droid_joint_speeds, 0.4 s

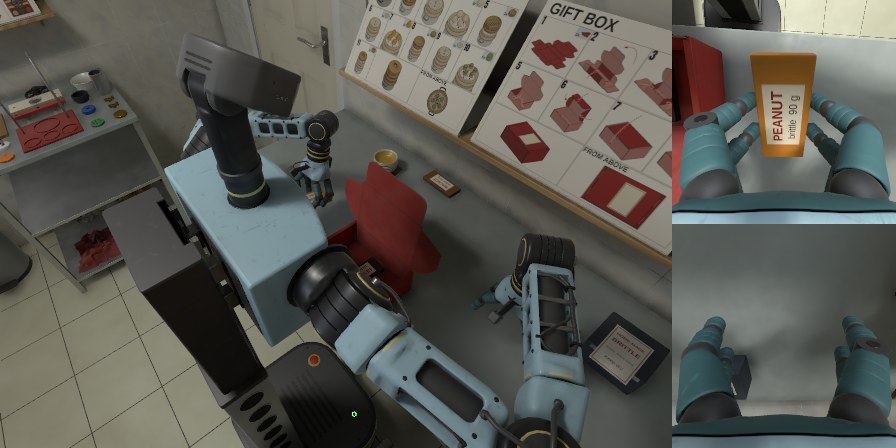R joints 34 86 -34 125 87 -92 -52, 371 -346 971, 0 0 -100, 0 100 0, 112, tips 19 -66 131, 19 66 131, -19 66 131, -19 -67 131. L joints 36 65 -46 132 84 -107 -27, 294 241 925, -28 1 -96, -5 100 2, 46, tips 19 30 130, 19 -32 131, -19 -32 131, -19 31 131. Torso joints 712. Base. Camera -88 -463 1703, 36 56 -75, 80 -60 -6

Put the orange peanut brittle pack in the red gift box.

[0.00, 0.00, 0.00, 0.00, 0.00, 0.01, 0.00, 0.00, 0.000, 0.000, 0.000, 0.000, 0.000, 0.000, 0.000, 0.000, 0.000, 0.000, 0.000, 0.000, 0.58, -0.56, -0.76, 0.13, -0.23, 0.16, 0.69, 0.71, 0.000, 0.000, 0.000, 0.000, 0.000, 0.000, 0.000, 0.000, 0.000, 0.000, 0.000, 0.000, 0.002, 0.000, 0.000, 0.000]
